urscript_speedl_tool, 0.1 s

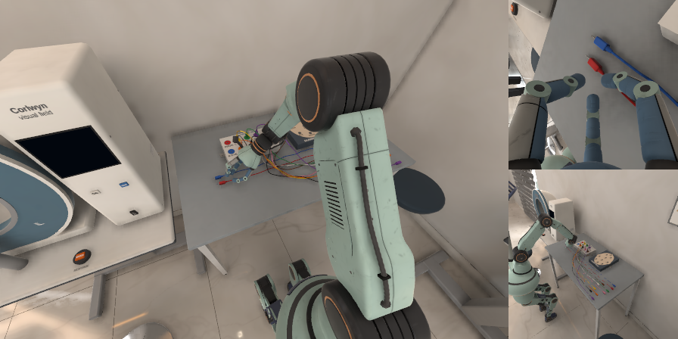R -90 579 423, -66 71 -25, 66 70 27, 24, tips 0 -20 147, 18 10 147, -18 10 147. Base. Head -22 52. Camera 629, 0 79 61, 100 0 0

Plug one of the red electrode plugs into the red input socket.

speedl(in_tool([0.008, -0.014, 0.035, 0.00, 0.00, 0.00]), a=5)
rq_move(211)
set_thumb([0.000, 0.000, 0.000])
set_index([0.000, 0.000, 0.000])
set_middle([0.000, 0.000, 0.000])
set_base([0.000, 0.000, 0.00])
set_head([0.00, 0.00])
